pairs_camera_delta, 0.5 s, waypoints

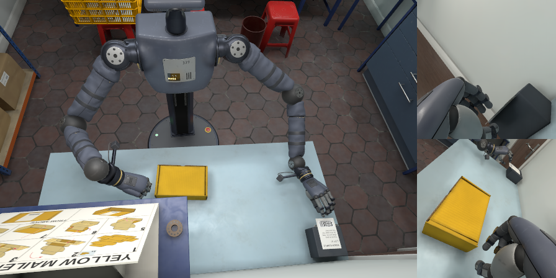R -258 187 933, -6 45 89, 99 16 -1, 10, tips 15 29 124, 15 64 125, 6 44 74, -10 40 66, -22 39 60. L 465 299 993, 37 93 5, -7 -3 100, 26, tips 15 -26 124, 21 -67 125, 4 -67 125, -12 -67 122, -27 -70 109. Base. Camera 1071, 6 -45 -89

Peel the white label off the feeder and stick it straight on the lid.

R: position x=+0 y=+0 z=+0 grip=+1 thumb thumb_x=+0 thumb_y=+0 thumb_z=+0 index index_x=+0 index_y=+0 index_z=+0 middle middle_x=-1 middle_y=+0 middle_z=+0 ring ring_x=+0 ring_y=+0 ring_z=+0 little little_x=+0 little_y=+0 little_z=+0 | L: position x=+1 y=+30 z=-10 rotation rx=+0.0 ry=+0.0 rz=+0.0 grip=-15 thumb thumb_x=+0 thumb_y=-6 thumb_z=+0 index index_x=+0 index_y=+10 index_z=+0 middle middle_x=+0 middle_y=+10 middle_z=+0 ring ring_x=+0 ring_y=+10 ring_z=+0 little little_x=+0 little_y=+10 little_z=+0 | base forward=+0 left=+0 turn_left=+0.0
